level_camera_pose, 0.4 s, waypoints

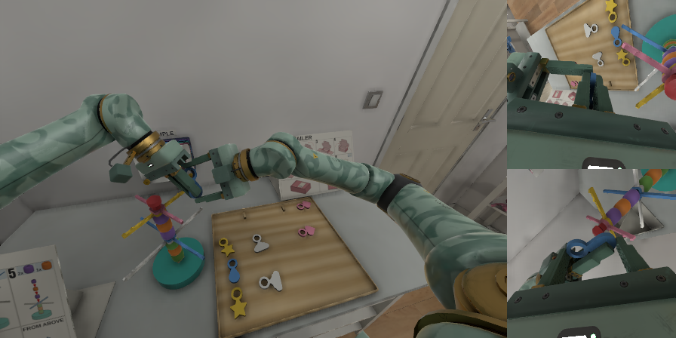R -137 263 329, -91 41 11, 31 81 -49, 75. L -144 283 319, 52 85 -2, -80 50 32, 7. Base. Head -27 34. Camera 616, 0 57 82, 100 0 0
R466566332409541511531581451075 L464571330552585498420550532007 B500500500 E500500

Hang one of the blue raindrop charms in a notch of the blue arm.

R466566332409541510531581451085 L464571330552585498420550532000
